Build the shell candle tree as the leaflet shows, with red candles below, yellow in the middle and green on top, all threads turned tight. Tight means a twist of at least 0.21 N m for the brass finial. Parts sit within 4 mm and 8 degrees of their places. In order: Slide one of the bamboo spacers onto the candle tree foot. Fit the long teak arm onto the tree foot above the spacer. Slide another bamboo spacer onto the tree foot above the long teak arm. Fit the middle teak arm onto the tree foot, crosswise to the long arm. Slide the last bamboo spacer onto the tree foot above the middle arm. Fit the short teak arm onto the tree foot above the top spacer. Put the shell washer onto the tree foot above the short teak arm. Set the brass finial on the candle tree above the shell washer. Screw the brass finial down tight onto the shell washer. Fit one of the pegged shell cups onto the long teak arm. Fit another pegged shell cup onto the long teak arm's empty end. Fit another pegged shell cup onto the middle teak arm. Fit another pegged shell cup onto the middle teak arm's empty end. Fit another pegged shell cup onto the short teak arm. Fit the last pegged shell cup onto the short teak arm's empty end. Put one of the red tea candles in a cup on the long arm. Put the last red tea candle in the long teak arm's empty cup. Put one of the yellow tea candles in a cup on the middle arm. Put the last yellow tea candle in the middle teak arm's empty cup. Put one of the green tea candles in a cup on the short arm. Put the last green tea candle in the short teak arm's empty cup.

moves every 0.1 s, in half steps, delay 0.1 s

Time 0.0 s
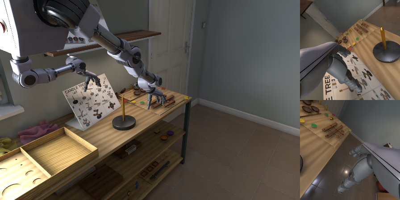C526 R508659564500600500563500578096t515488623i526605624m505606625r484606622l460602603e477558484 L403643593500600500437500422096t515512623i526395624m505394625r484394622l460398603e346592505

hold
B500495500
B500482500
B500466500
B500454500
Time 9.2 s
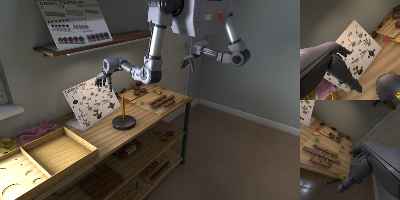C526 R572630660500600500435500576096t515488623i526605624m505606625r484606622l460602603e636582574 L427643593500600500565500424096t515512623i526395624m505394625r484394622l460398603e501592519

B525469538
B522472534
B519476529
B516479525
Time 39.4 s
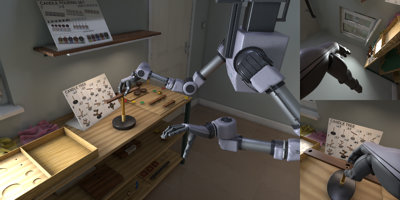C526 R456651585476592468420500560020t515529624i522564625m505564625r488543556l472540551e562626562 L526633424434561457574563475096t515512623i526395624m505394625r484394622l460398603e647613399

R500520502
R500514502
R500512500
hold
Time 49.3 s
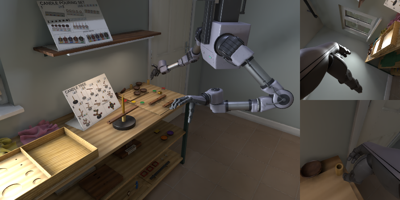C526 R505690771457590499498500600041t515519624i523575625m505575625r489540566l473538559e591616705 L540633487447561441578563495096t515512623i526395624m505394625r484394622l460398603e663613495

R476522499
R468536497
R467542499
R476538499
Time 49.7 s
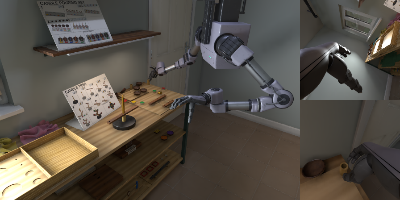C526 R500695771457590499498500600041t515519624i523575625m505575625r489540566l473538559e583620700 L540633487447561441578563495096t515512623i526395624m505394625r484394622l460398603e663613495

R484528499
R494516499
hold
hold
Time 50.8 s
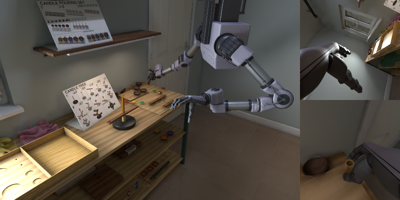C526 R497700771457590499498500600041t515519624i523575625m505575625r489540566l473538559e572623694 L540633487447561441578563495096t515512623i526395624m505394625r484394622l460398603e663613495

hold
Rt500503500i500497500m500496500
Rt500504500i500495500m500495500
Rt500504500m500495500
Rt500504500i500495500m500495500
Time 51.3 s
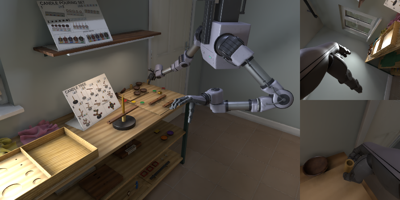C526 R497700770457590499498500600035t515521624i523572625m505571625r489540566l473538559e572623694 L540633487447561441578563495096t515512623i526395624m505394625r484394622l460398603e663613495

Ri500495500m500495500
Rt500503500i500495500m500495500
Rt500503500i500495500m500495500
Rt500503500i500495500m500495500
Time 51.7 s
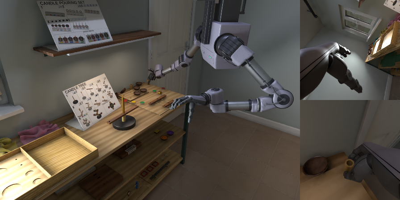C526 R497700770457590499498500600026t515525624i522566625m505565625r489540566l473538559e572623694 L540633487447561441578563495096t515512623i526395624m505394625r484394622l460398603e663613495

Rt500503500i500495500m500495500
Rt500500501i500499500m500499500
Rt500505499i500499499m500498499r500500499
Rt501508498i500498499m500498498r500500497l500500497
R500492500
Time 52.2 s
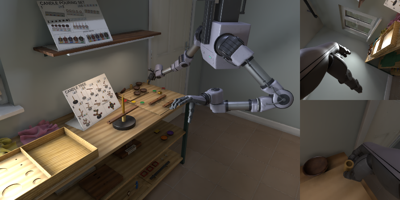C526 R497700771457590499498500600023t515525625i522563625m505563626r489540566l473538559e572623694 L540633487447561441578563495096t515512623i526395624m505394625r484394622l460398603e663613495

R500480500t500508498i500495499m500495498r500500497
R499464496t500507499r500500497l500500498
R495450483l500500498
R488442457500494500500m500495499r500500497l500500498
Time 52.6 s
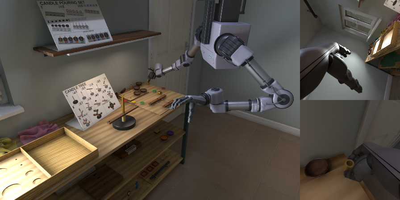C526 R497696770457590499498500600021t515526624i522563625m505562625r489540562l473538556e577622697 L540633487447561441578563495096t515512623i526395624m505394625r484394622l460398603e663613495

R482446427500486500500
R478452408498478500500t501508498m500496499r500501498l500501498
R475458401498470500500
R474458399498464500500
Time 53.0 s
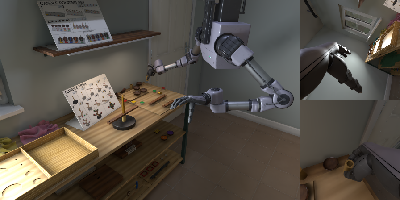C526 R494685757458591496490499599021t515526624i522562625m505562626r489541559l473538554e590618703 L540633487447561441578562495096t515512623i526395624m505394625r484394622l460398603e663613495

R473460401498460500500r500501499l500501499
R475462401498458500500
R473464401498458500500
R473466401500460500500
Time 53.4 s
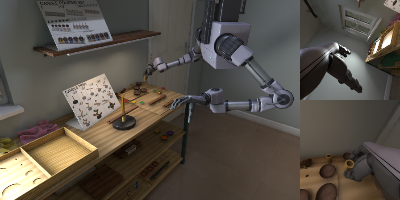C526 R489676735461591485463500593021t515526624i522563625m505562626r488542558l472539552e597614707 L540633487447561441578563495096t515512623i526395624m505394625r484394622l460398603e663613495

R473466401500460502500
R474466399498460502500
R473468403498462500500
R470466398498460500500
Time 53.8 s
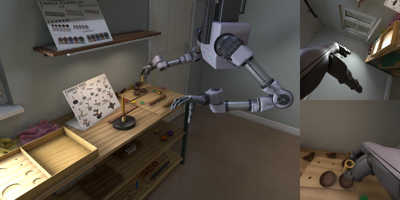C526 R484669713467591474438499578021t515526624i522563625m505562626r488542558l472540552e597615707 L540633487447561441578562495096t515512623i526395624m505394625r484394622l460398603e663613495

R471468400498460500500
R473470401500460500500
R473472401500462500500
R472470398498460500500
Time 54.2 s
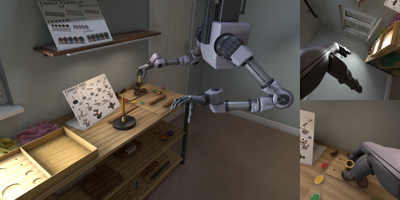C526 R478662691476591466418500557021t515526624i522563625m505562626r488542558l472540552e593621701 L540633487447561441578563495096t515512623i526395624m505394625r484394622l460398603e663613495

R472470398498460500500
R472470398500460500500
R472472398500462500500
R472472396500462500500
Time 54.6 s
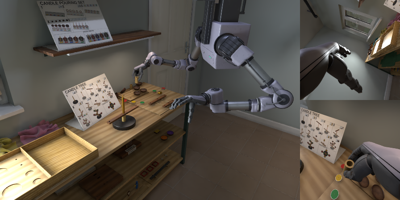C526 R473656669487591460405500531021t515526624i522563625m505562626r488542558l472540552e583631688 L540633487447561441578563495096t515512623i526395624m505394625r484394622l460398603e663613495

R472472396498460500500
R472472396498460500500
R472474398500462500500
R471474394500462500500
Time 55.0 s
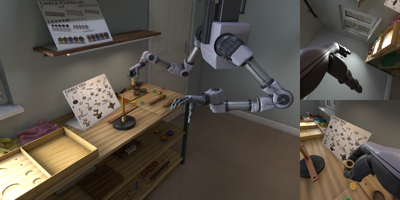C526 R467650647499590457400500503021t515526624i522563625m505562626r488542558l472540552e568637669 L540633487447561441578563495096t515512623i526395624m505394625r484394622l460398603e663613495

R472476398500462500500
R472476398500462500500
R472478396500462500500
R473480394500462500500
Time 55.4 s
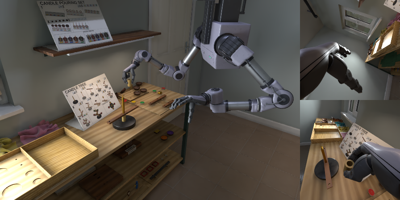C526 R461645624511591459403500474021t515526624i522563625m505562626r488542558l472540552e553635648 L540633487447561441578563495096t515512623i526395624m505394625r484394622l460398603e663613495

R473482394500464500500
R474486399500472500500
R475490401500480500500
R480500418500488500500
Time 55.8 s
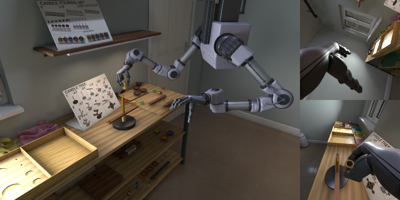C526 R456641601521591463413500450021t515526624i522563625m505562626r488542558l472540552e541627630 L540633487447561441578563495096t515512623i526395624m505394625r484394622l460398603e663613495

R487510444
R493512472
R498506491500500500500
hold
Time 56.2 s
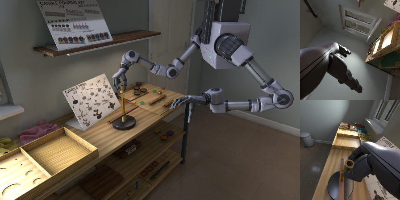C526 R453642588524590464416500445021t515526624i522563625m505562626r488542558l472540552e538622621 L540633487447561441578563495096t515512623i526395624m505394625r484394622l460398603e663613495

hold
hold
R507508487501500504500
R511516476503500507500
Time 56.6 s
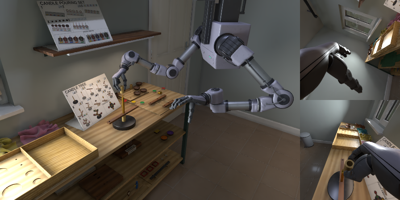C526 R453642588524590465416500445021t515526624i522563625m505562626r488542558l472540552e538622621 L540633487447561441578563495096t515512623i526395624m505394625r484394622l460398603e663613495

R511526478
R504530489
R500528498
R500530500
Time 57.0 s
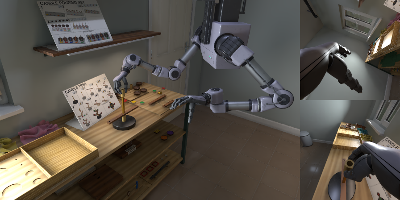C526 R454647584521592466416498445021t515526624i522563625m505562626r488542558l472540552e541624617 L540633487447561441578562495096t515512623i526395624m505394625r484394622l460398603e663613495

R500546500
R500562502
R500580502
R500590500
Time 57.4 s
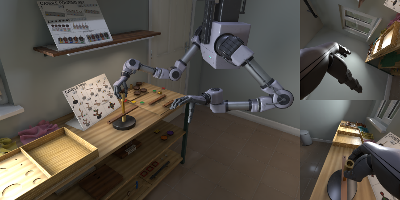C526 R454657584521592466417499445021t515526624i522563625m505562626r488542558l472540552e543626618 L540633487447561441578563495096t515512623i526395624m505394625r484394622l460398603e663613495

R500588500
R500578500
R500554500
R500532500
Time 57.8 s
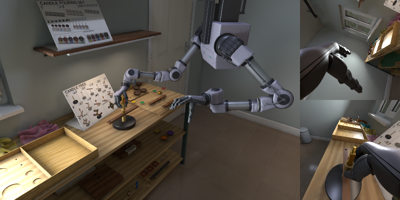C526 R454675584521591466417499445021t515526624i522563625m505562626r488542558l472540552e543626620 L540633487447561441578562495096t515512623i526395624m505394625r484394622l460398603e663613495

R500514500
hold
hold
Rt500504499i500499500m500498499
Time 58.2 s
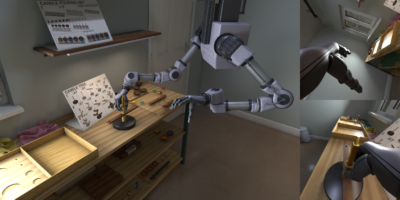C526 R454679584521592466416498445021t515526624i522563625m505562626r488542558l472539552e543627621 L540633487447561441578563495096t515512623i526395624m505394625r484394622l460398603e663613495

Rt499500500i500499500m500499500
Rt500499500i500501500m500501500
hold
Rt500499500i500501500m500501500
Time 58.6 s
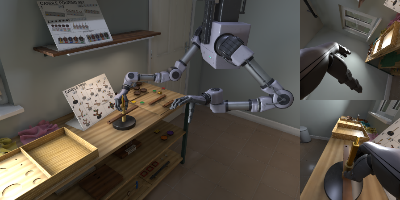C526 R454679584521592466416498445023t515524624i522563626m505563626r488542558l472540552e543627621 L540633487447561441578563495096t515512623i526395624m505394625r484394622l460398603e663613495

Rt500499500i500502500m500502500
Rt500495500i500505500m500505500
Rt500495500i501508500m500509500r500499504l500499504
Rt500497500r500499505l500498505
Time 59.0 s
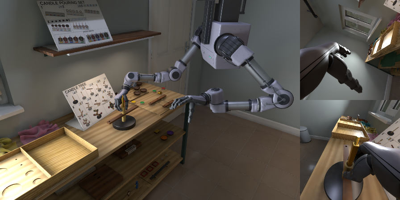C526 R454679584521592466416498445027t515523624i522566625m505565626r488542558l472540552e543627621 L540633487447561441578563495096t515512623i526395624m505394625r484394622l460398603e663613495

Rr500498506l500498505
Rt500502500m500501499r500499505l500499504
hold
hold
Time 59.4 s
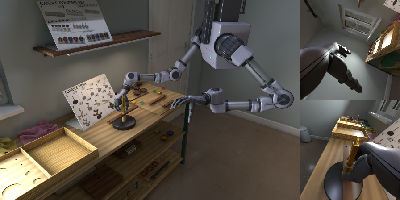C526 R454679584521592466416498445037t515520624i523572625m505572626r489540564l473537558e543627621 L540633487447561441578563495096t515512623i526395624m505394625r484394622l460398603e663613495

hold
R491492514t500501500i500499500m500499500
R479484530
R470476545
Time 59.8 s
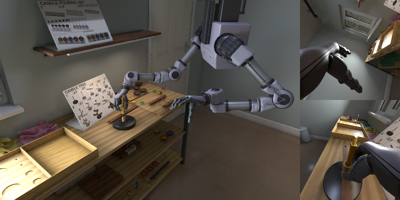C526 R453678586521592466416498445035t515522624i523572625m505572625r489540566l473537559e543626622 L540633487447561441578562495096t515512623i526395624m505394625r484394622l460398603e663613495

R475474554500502500500
R502482570500506500500
R532490584500514500500
R555498591500524498500
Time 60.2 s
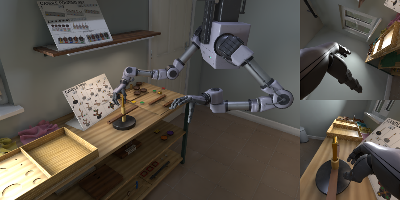C526 R451674599519592465415498448034t515522624i523571625m505571625r489540566l473537559e540626629 L540633487447561441578563495096t515512623i526395624m505394625r484394622l460398603e663613495

R565502589500532498500
R570504586500536500500
R574508585500538500500
R576510585500538498500
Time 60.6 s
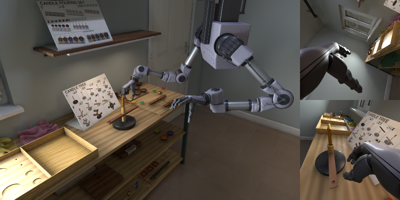C526 R464674618511592462405498469034t515522624i523571625m505571625r489540566l473537559e559638640 L540633487447561441578562495096t515512623i526395624m505394625r484394622l460398603e663613495

R577510583500538498500
R576510579500538500500
R576510579500538500500
R577512581498536500500
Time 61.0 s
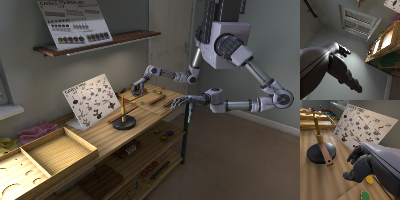C526 R480676636500592461400499498034t515522624i523571625m505571625r489540566l473537559e582644653 L540633487447561441578562495096t515512623i526395624m505394625r484394622l460398603e663613495

R578514579498536500500
R580516580500538498500
R577516575500536498500
R578518577500538500500
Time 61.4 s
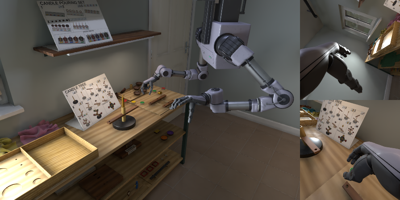C526 R496678653490592462403500525034t515522624i523571625m505571625r489540566l473537559e604641668 L540633487447561441578562495096t515512623i526395624m505394625r484394622l460398603e663613495

R578518577500538500500
R579522573500536500500
R577526571500536498500
R572530568500530498500
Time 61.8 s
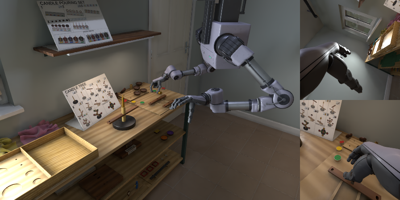C526 R513683670480592466414500551034t515522624i523571625m505571625r489540566l473537559e623629682 L540633487447561441578562495096t515512623i526395624m505394625r484394622l460398603e663613494

R561532560500524500500
R545534542500514500500
R523530517500506500500
R505518503
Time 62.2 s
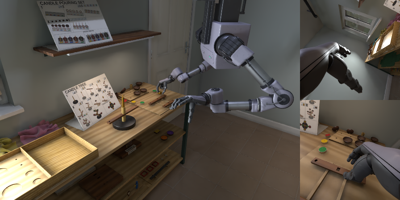C526 R525689681476592469422500562034t515522624i523571625m505571625r489540566l473537559e632619689 L540633487447561441578562495096t515512623i526395624m505394625r484394622l460398603e663613495

R500506500
hold
hold
R489512492500498500500
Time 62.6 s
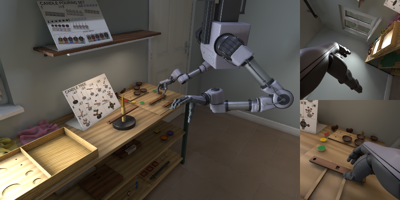C526 R525691681475592469422500563034t515522624i523571625m505571625r489540566l473537559e633620688 L540633487447561441578563495096t515512623i526395624m505394625r484394622l460398603e663613495

R481524482
R477536475500498500500
R478542477
R483538482
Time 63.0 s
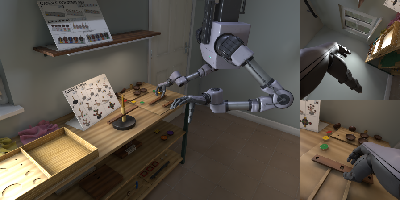C526 R521697677476592469421500562034t515522624i523571625m505571625r489540566l473537559e631626681 L540633487447561441578563495096t515512623i526395624m505394625r484394622l460398603e663613495

R490530488
R495516495
R498504500
hold
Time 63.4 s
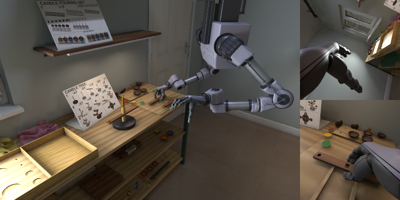C526 R519702675476592469421500562034t515522624i523571625m505571625r489540566l473537559e628632674 L540633487447561441578563495096t515512623i526395624m505394625r484394622l460398603e663613495

hold
Rt500502500i500498500m500499500
Rt500505500i499495500m500496500
Ri499495500
Rt500504500i499494500m500496500
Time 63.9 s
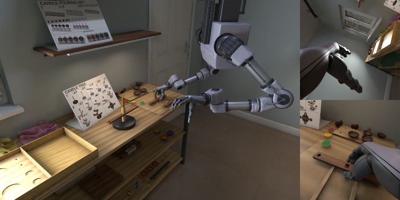C526 R519702675476592469421500562028t515525624i522568626m505569625r489540566l473537559e628632673 L540633487447561441578563495096t515512623i526395624m505394625r484394622l460398603e663613495

Rt500504500i499494500m500496500
Rt500504500i500499500m500496500
Rt500499500m500496500
Rt501507498i500494498m500498499
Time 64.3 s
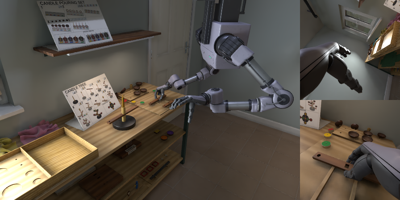C526 R519702675476592469421500562023t515527625i522565626m505565625r489540566l473537559e628632674 L540633487447561441578563495096t515512623i526395624m505394625r484394622l460398603e663613495

Rt502519494i499487497m500493497r500500498l500500498
Rt503531488i499483494m500488494r500500497
R500498500t504533487i499483494m500486494l500500497
R500488500i499482494r500500497
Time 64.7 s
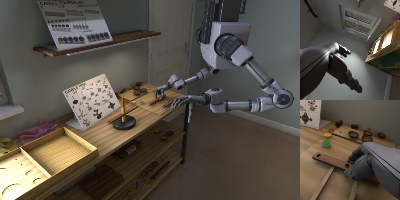C526 R519702675476592469421500562020t514529624i522564626m505564625r489540563l473537557e628632674 L540633487447561441578563495096t515512623i526395624m505394625r484394622l460398603e663613495

R500474498r500500497l500500498
R495458493502498500500l500500498
R487444485500496500500r500500497l500500498
R473436464500486500500
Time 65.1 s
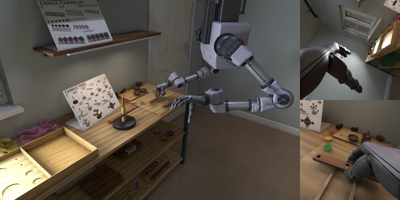C526 R518695674476592470421499561020t514529624i522564626m505564625r489540560l473537555e629630675 L540633487447561441578563495096t515512623i526395624m505394625r484394622l460398603e663613495

R460438447500476500500r500501497l500501498
R450442437500468500500
R450450437500464500500
R451454439500462500500r500501499l500501499
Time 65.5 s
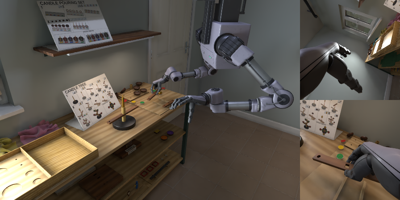C526 R510682662482592466411499546020t514529624i522564626m505564625r488541557l473538553e624633675 L540633487447561441578563495096t515512623i526395624m505394625r484394622l460398603e663613495

R453456439498462500500
R454458437498464500500
R452458437500464500500r500501499l500501499
R450458435500462500500
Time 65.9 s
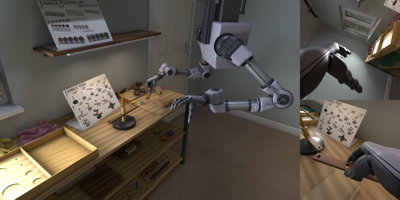C526 R500673649492592462402500520020t514529624i522564626m505564625r488542556l472539552e611639670 L540633487447561441578563495096t515512623i526395624m505394625r484394622l460398603e663613495

R450460437498462500500
R450462437498464498500
R448462434500464498500
R450462435500464500500
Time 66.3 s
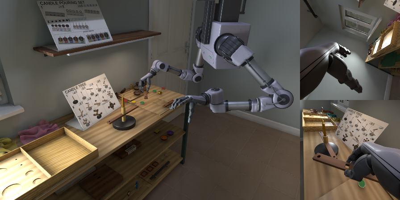C526 R490665635503592461400500492020t514529624i522564626m505564625r488543556l472540551e593643660 L540633487447561441578563495096t515512623i526395624m505394625r484394622l460398603e663613495

R450464435500462500500
R449464432500462500500
R449466432500464500500
R449466432500464500500
